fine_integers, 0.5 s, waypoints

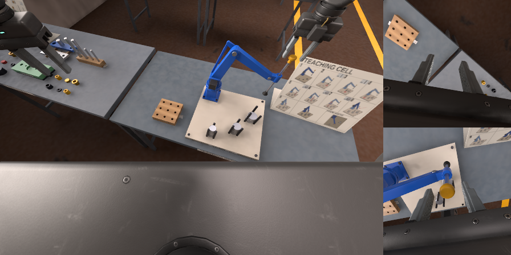R 577 -396 334, 0 0 -100, -33 -95 0, 52. L 420 389 402, 0 0 -100, -15 99 0, 48. Base. Head 0 64. Camera 112 0 657, 43 0 -90, 0 -100 0
57712,-39616,33380,30951,-5177,-68,5236,42002,38874,40169,2362,-31305,28,4771,0,0,0,5,11212

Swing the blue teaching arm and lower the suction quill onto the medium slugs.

57666,-39562,32817,30965,-5171,-25,1236,41975,38920,40163,2363,-31308,31,4771,-19,-1,-2,9,11191
